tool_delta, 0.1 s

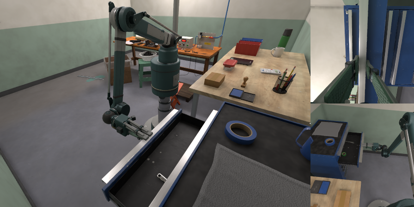R -62 598 558, 81 -1 -58, 1 100 -1, 23. Camera 661, -1 56 83, 100 2 0

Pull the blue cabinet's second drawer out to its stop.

R498497451499501500478
